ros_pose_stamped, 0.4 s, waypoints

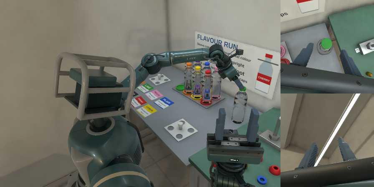R 332 -297 504, 1 1 100, 91 -42 0, 50. L 701 160 246, 55 -15 -82, -27 -96 -1, 66. Base. Camera 91 -574 788, 14 84 -53, 96 -24 -13
right_pose: {position: {x: 0.3317, y: -0.2974, z: 0.5039}, orientation: {x: -0.005, y: -0.003, z: -0.844, w: 0.537}}
right_gripper: {position: 0.0500}
left_pose: {position: {x: 0.7010, y: 0.1603, z: 0.2464}, orientation: {x: 0.946, y: -0.130, z: 0.294, w: 0.037}}
left_gripper: {position: 0.0658}
base: {forward: 0.0000, left: 0.0000, turn_left: 0.000}

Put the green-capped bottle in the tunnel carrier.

right_pose: {position: {x: 0.3314, y: -0.2972, z: 0.5040}, orientation: {x: -0.005, y: -0.003, z: -0.844, w: 0.537}}
left_pose: {position: {x: 0.7019, y: 0.1562, z: 0.2434}, orientation: {x: 0.946, y: -0.128, z: 0.296, w: 0.037}}
base: {forward: -0.0001, left: 0.0001, turn_left: 0.000}
